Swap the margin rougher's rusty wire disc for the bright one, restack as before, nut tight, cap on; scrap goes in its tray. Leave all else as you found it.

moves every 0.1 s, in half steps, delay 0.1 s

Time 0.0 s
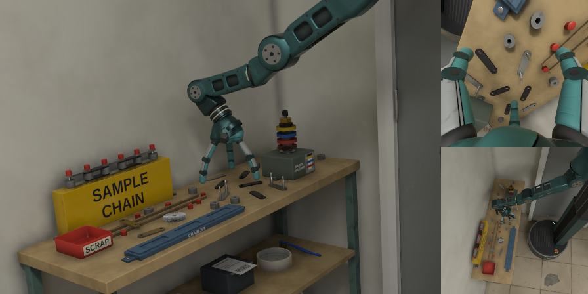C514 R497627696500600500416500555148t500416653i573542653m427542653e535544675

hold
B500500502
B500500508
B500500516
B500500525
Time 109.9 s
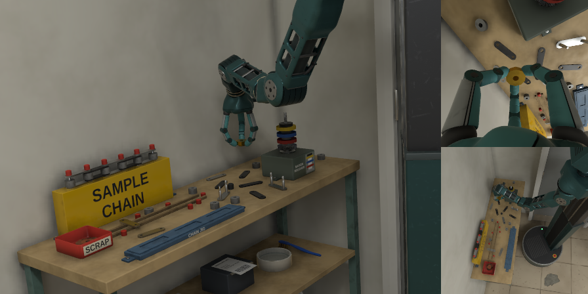C514 R510611743500600501487501401026t500480651i520512652m481511651e539567668

R583420504497492499500
R584424506500492500500
R583430504500494500500t500535477i455474457m542477463
R576442504499494498500m542477463
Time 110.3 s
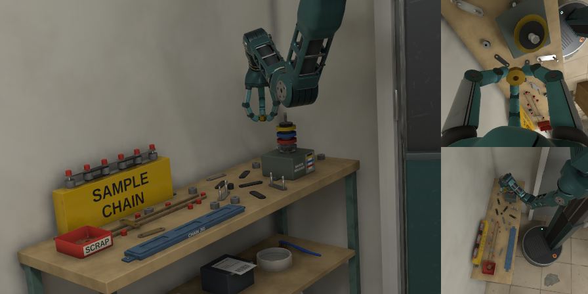C514 R526596743499600501492500400026t500480651i520512652m481511651e545568669

R567456505m542477463
R552480503500496500500m542477463
R536500501m542477463
R519512500m543477463
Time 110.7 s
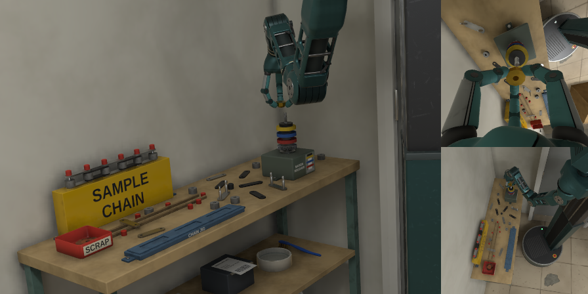C514 R540589744499600500496500400026t500480651i520511652m481511651e552567672

R506516501m543477463
R500512500m543477463
Rm543477463
Rm543478463
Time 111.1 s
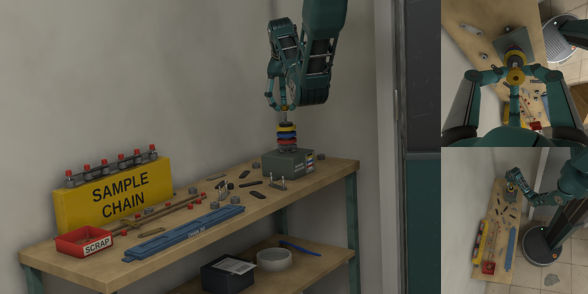C514 R541592744500600500496500400026t500480651i520511652m481511651e552568671

Ri455474456m543478463
Rm543478463
Rm543478463
Rm543478463
Rm543478463
Rm543478463
R501500502m543478463
R502502503m543478463
R501506502m543478463
R500508500m543478463
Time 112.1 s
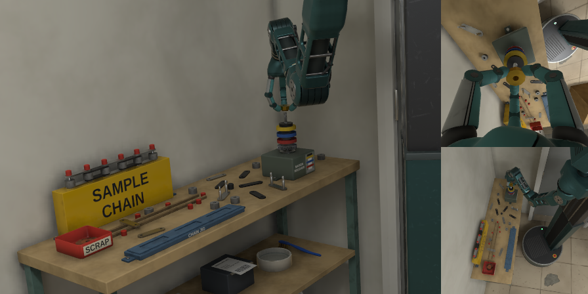C514 R541592744500600500496500400026t500480651i520511652m481511651e552568671

R500510500m543478463
R500510500t501534477m543478463
Rt501534477m543478463
Rt501534477m543479463
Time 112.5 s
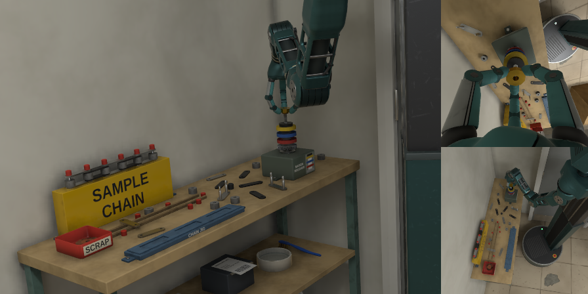C514 R541594744500600500496500400026t500480651i520511652m481511651e552568670

Rt501534477i455474455m543479463
Rm543479463
Rm543479463
Rm543479463
R500502500m543479463
R500508500m543479463
R500516500m543479463
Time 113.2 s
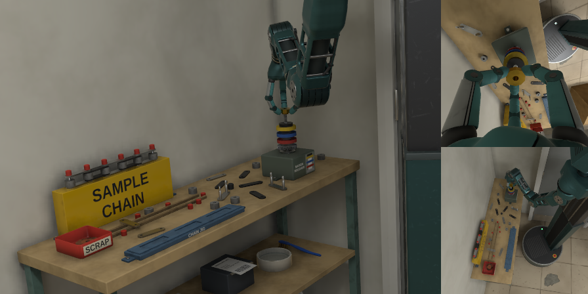C514 R541595744500600500496500400026t500480651i520511652m481511651e552569670

R500522500m543479463
R500522500t501534478m543479464
R500518500t501534478m543479464
R500512500500502500500t501534478m543479464
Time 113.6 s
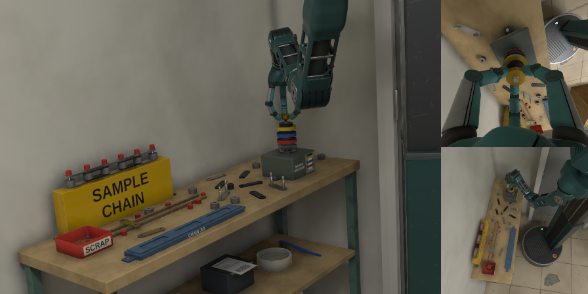C514 R541600744500600500496500400026t500480651i520511652m481511651e553570668

R500506500500514500500t501534478m543479464
R502502499500530500500t501534478i456474456m543479463
R502502499500558500500t501534478m543479464
R502502499500584500500t501534478m543479464
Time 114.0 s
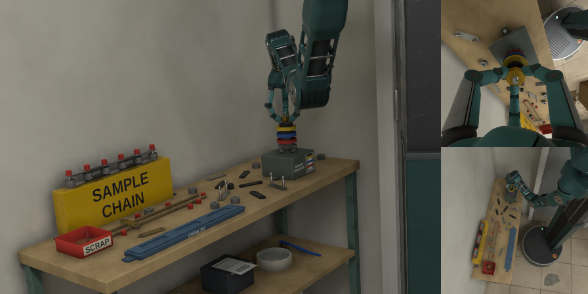C514 R541600744500600500479500402026t500480651i519511651m481511651e552570668

R503502498500596500500t501534478m543479464
R503502498500600500500t501534478m543479464
R502502496500600500500t501534478m543479464
R502502496500594500500t501534478m543479464
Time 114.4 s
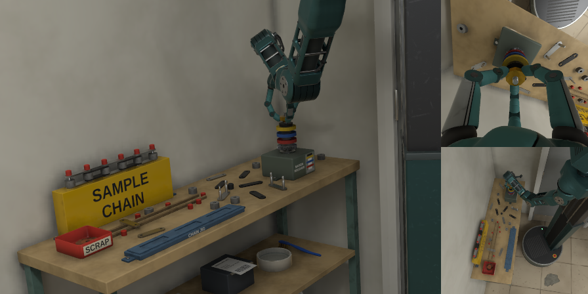C514 R542600744500600500420500440026t500480651i519511651m481511651e547566673

R502502496498570501500t501534478m543479464
R502502496498544501500t501527485i463479471m535483476
R500502496500522500500t500510496i485491493m514494494
R497502495t500499500i500500501m500500501
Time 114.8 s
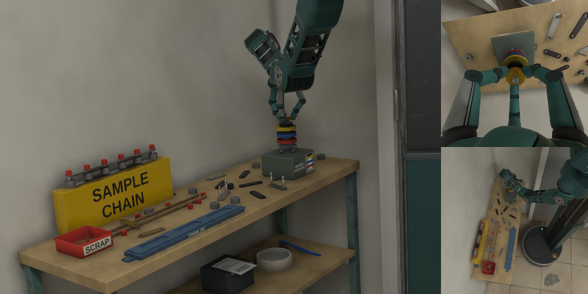C514 R542600744500600501401500484027t500479651i520511651m481511651e544559680

R495502496498496501500t500499500i501500500m499500500
R497502495498490501500t500499499m499500499
R498502494500484500500t500499499i501501499m499500499
R497500492500478500500t500495500i505503500m497502500
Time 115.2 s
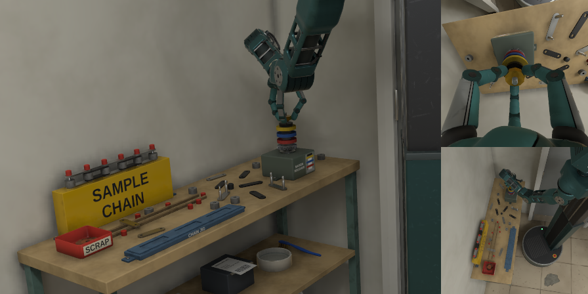C514 R542600744500600500402500480032t500476651i521512652m478513652e544560680

R500498488500474500500t500486501i511506501m490506500
R503498486500472500500t500482501i514508501m484509500
R507498481500476500500i511507501
R509498480500480500500i507504500m494504500
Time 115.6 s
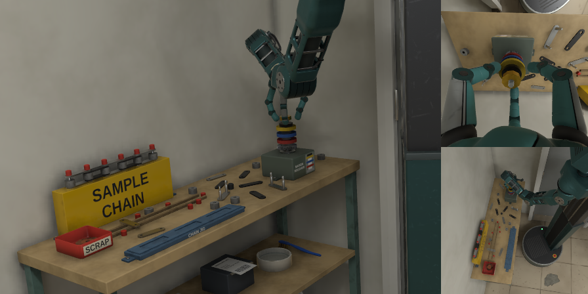C514 R542600741501600500407501463061t500461652i533519652m465520652e545563676

R510498479
R514500481
R528500499
R543500520
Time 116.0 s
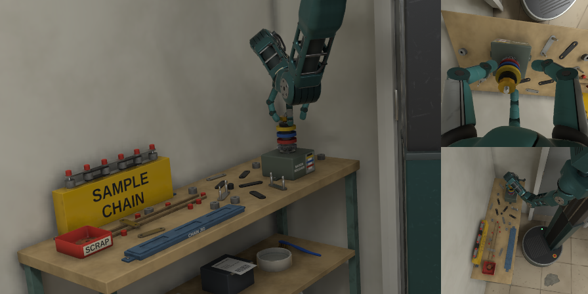C514 R545600737500600500410500456073t500457652i537521652m458524652e548567671

R560500523500500500500m505497500
R567502512m511494500
R554502492m517490499
R527500471m520488499
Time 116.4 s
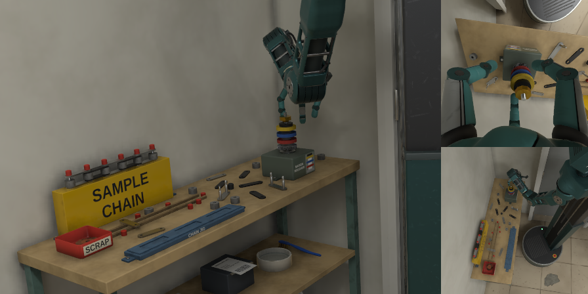C514 R555600741500600500410500456077t500457652i537522652m452528653e551567673

R487498461m514492498
R455498462m503498500
R440502477m495503501
R437504495m490505502
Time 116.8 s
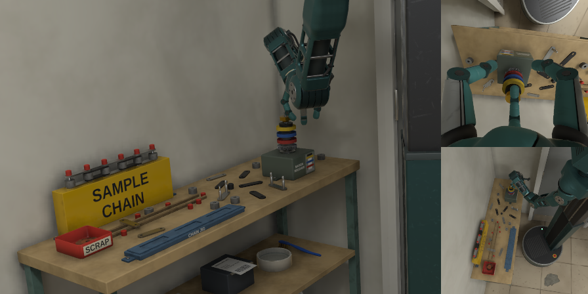C514 R551599733500600501410501457061t500457652i537522652m473515651e550570668

R455506515m487507502
R481504529m487507502
R514500534m494503500
R541498531m499500500
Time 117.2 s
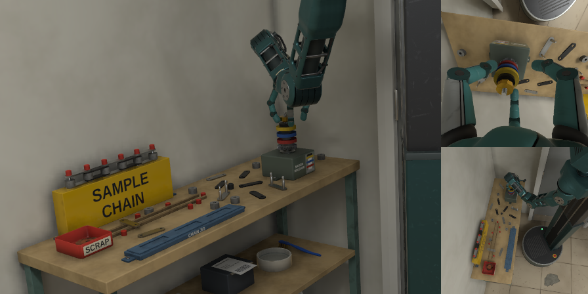C514 R545600737500600500410500456071t500457652i537522652m460523653e547568670

R558498520m504498499
R565500509m510494499
R550500489m516491499
R524500471m519489499
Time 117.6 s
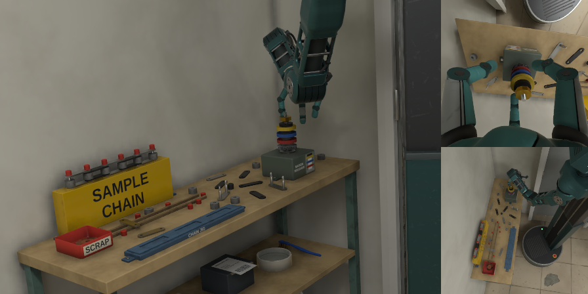C514 R555600741500600500410500456078t500457652i537522652m452528653e551566673

R487500461m515491498
R458500460
R440502472
R436504489m496502501
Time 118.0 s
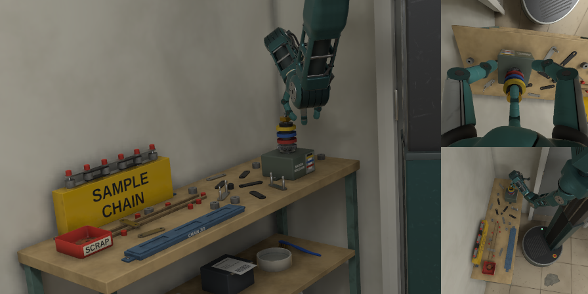C514 R553600734500600501410500457061t500457652i537522652m474515650e551569669

R454506510m491505503
R481504526m489506503
R514500534m491505502
R543498534m492505502
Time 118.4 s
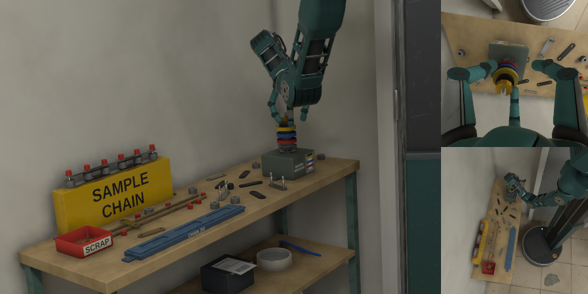C514 R544601736500600500410500456067t500457652i537522652m466519652e547568670

R562500527m497502501
R567502512m506497500
R554502492m513492499
R527500471m517490499
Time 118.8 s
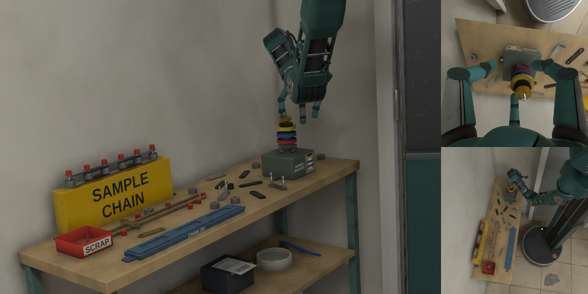C514 R555601741500600500410500456079t500457652i537522652m451528654e551566673

R486498459m514492498
R455498462m506497499
R438504473m498501500
R435504491m492505502
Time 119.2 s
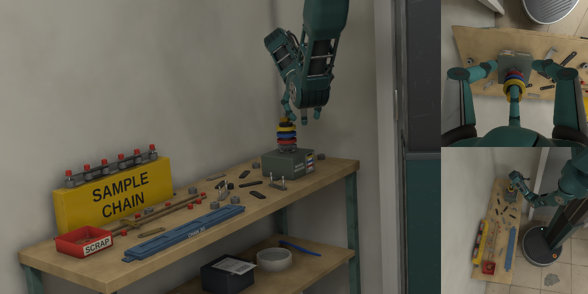C514 R553600734500600501410500457062t500457652i537522652m473516650e552569669

R453506511m488507503
R479504527m487507502
R514500534m491505501
R542498533m498501500
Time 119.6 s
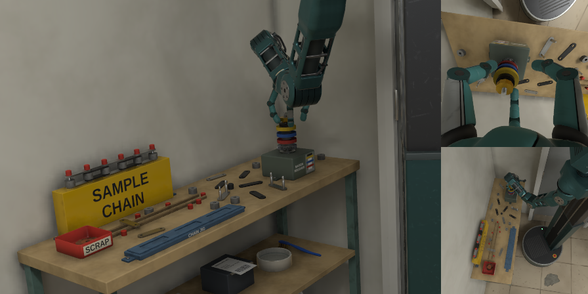C514 R545601738500600500410500456073t500457652i537522652m458524653e548567671

R559498522
R564500507m509495499
R550500489m515491499
R524500471m518489498
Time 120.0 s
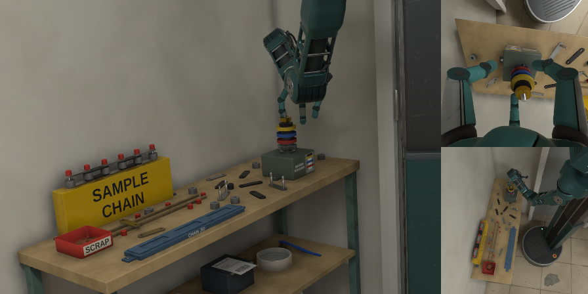C514 R555601741500600500410500456078t500457652i537522652m451528653e551567673

R487500461m515492498
R458500460m509495499
R440502472m502499500
R434504490m495503502
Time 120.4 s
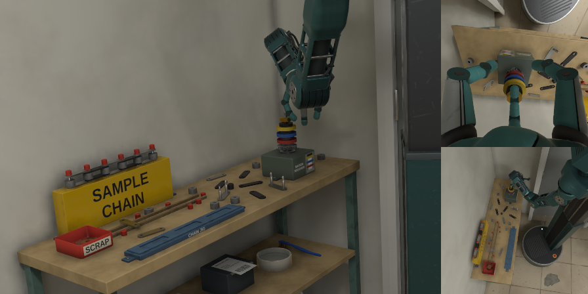C514 R553600734500600500410500457061t500457652i537522652m473515650e552569668

R454504510m491505503
R477504524m488507503
R493502519m491505501
Rm493504500
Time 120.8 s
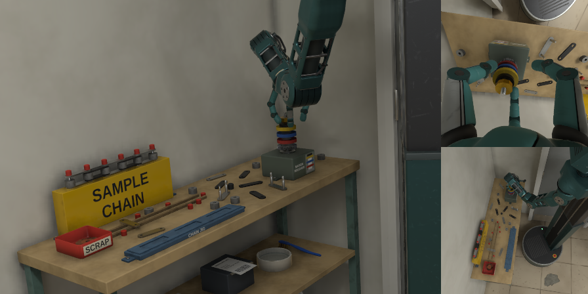C514 R544601736500600500410500456068t500457652i537522652m465520653e547568670

R502498499
Rm499500500
R504500502m502499500
R521500515
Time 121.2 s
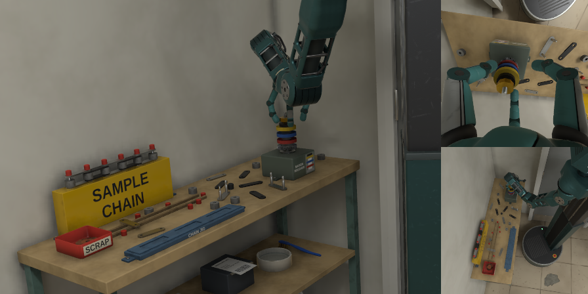C514 R544601736500600500410500456071t500457652i537522652m461523652e547567670

R543500527
R564500523
R575500509m510494499
R556500488m517490499
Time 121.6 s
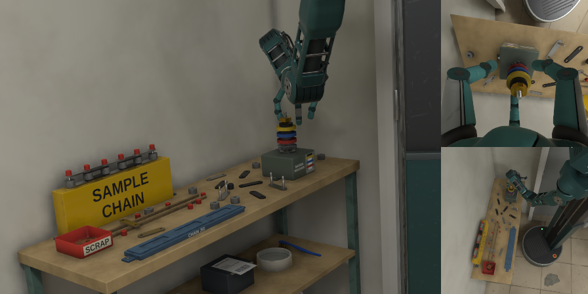C514 R553601741500600501410500456080t500457652i537522652m449530653e550567673

R525500468m518489498
R481498462m507496499
R448500467m499501500
R432502482m496502501
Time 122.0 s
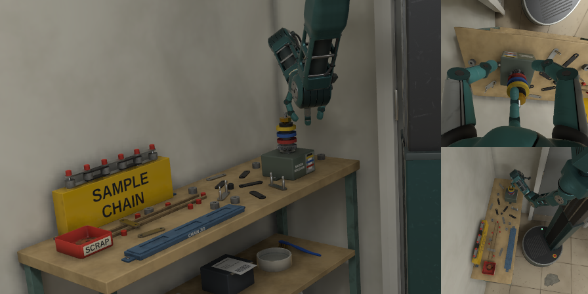C514 R554600734500600501410501457063t500457652i537522652m471517651e552570668

R429504496m490506502
R450506515m486508503
R481504529m487507502
R519500533m497501500
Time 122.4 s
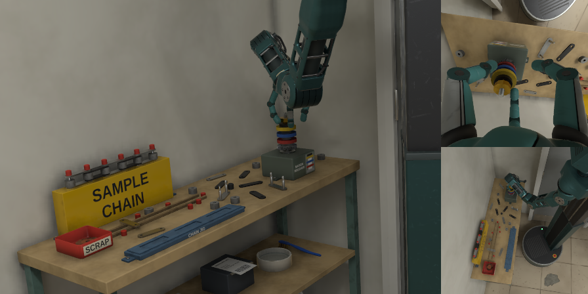C514 R544601735500600500410500456070t500457652i537522652m462522653e547569669

R550498530m502499500
R566498517
R571498504m510495499
R555500486m517490499
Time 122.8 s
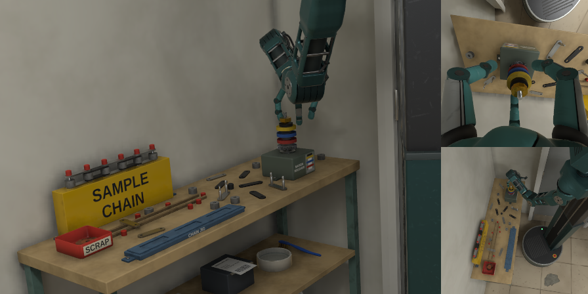C514 R553601741500600501410500456080t500457652i537522652m449530653e550566673

R524502471m518489498
R482500464
R450500466m499500500
R432500479m496502501
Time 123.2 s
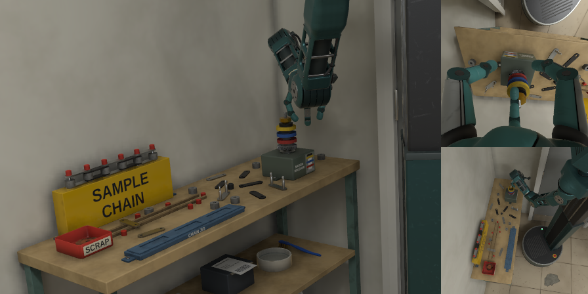C514 R554601734500600501410500457062t500457652i537522652m472516651e552570668

R427504494m490506502
R448504514m486508503
R481502529m487508502
R520500532m497502500
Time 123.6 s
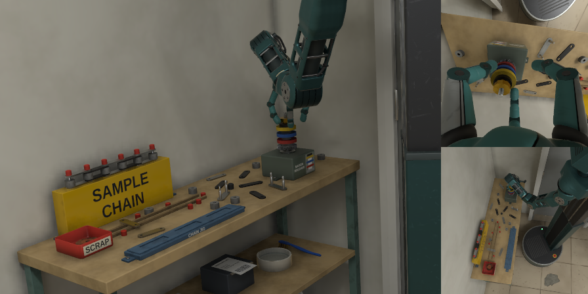C514 R544601735500600500410501456070t500457652i537522652m462522653e547569669

R552500529m502499500
R567498519
R571498507m510494499
R554500487m517490499
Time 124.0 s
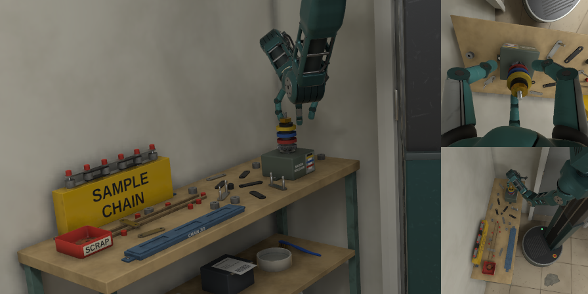C514 R553601741500600501410500456080t500457652i537522652m448530653e550567673

R523502469m519489498
R482500464m509495499
R450500466m499500500
R432500479m496502501
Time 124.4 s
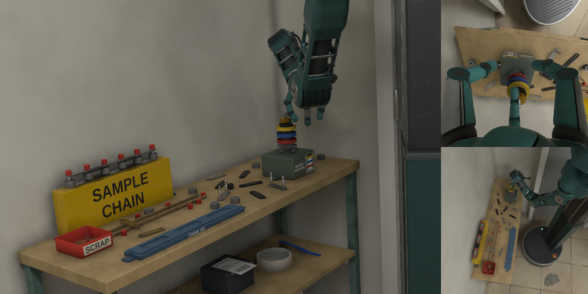C514 R555601735500600501410500457064t500457652i537522652m469518651e553569669

R427504494m489506502
R449504513m486508503
R479504530m485509502
R519502533m497502500
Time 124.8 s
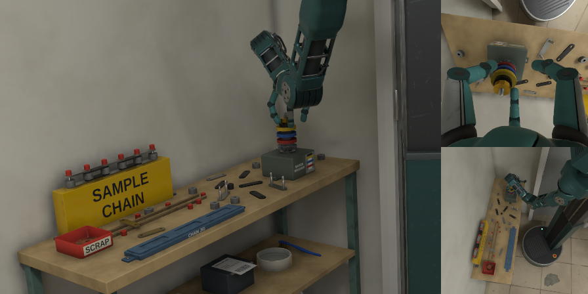C514 R544601735500600500410501456070t500457652i537522652m462522653e547569669

R550498530m502499500
R567498519m503498500
R574498508m510494499
R555502486m517490498
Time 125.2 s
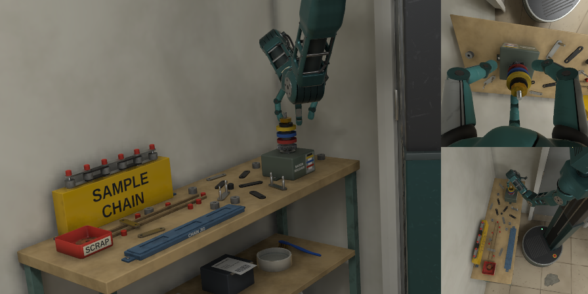C514 R554601741500600501410500456081t500457652i537522652m447530653e552567673

R528502470m521488498
R484498463
R449498464m501500500
R431500477m496502501
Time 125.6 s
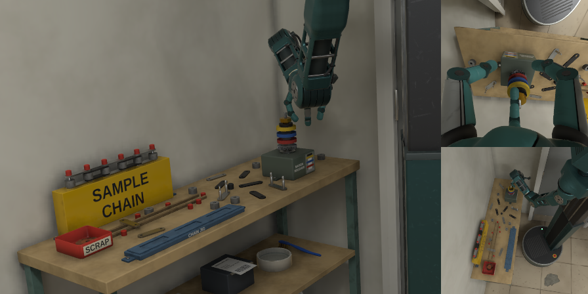C514 R554601734500600501410500457063t500457652i537522652m472516650e552570668

R427504494m490506502
R449506516m487508503
R476504529t500502501i498499500m500500502
R490500533t500507500i493496500m510494500
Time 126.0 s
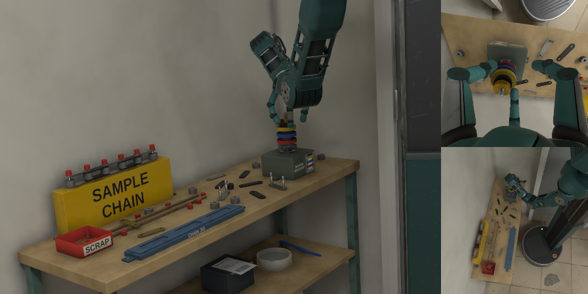C514 R543601736501600500410501456069t500457652i537521652m463521653e547568670

R492498529t500512500i490494500
R493498526501490502500t500511500i491495500m505497499
R493498523500474500500t500502499i495497498m506496497
R495500518500452500500t500519493i476486489m527485488
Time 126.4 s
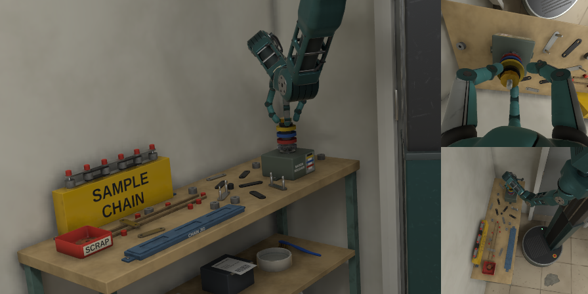C514 R542601742500600500413500451047t500469652i528516652m472516652e546565674

R496500512500432500500t500532484i461478474m540477473
R499500503500422500500t500498501i502501502m498501502
R501498502503420501500t500494503i509505505m491505504
R501500502501420502500t500494503i510506505m490506504
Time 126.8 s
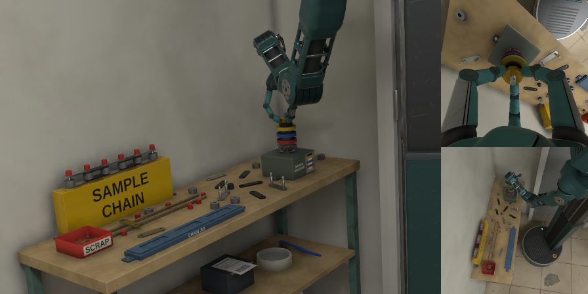C514 R541601743501600499448500415031t500473651i520511650m480511650e548567671

R501502502501424502500
R499500503501442502500t500500501i501501500m498501500
R500500500500466500500t500504500i495497499m503498500
R501500497500484500500t500507499i494496499m505497499
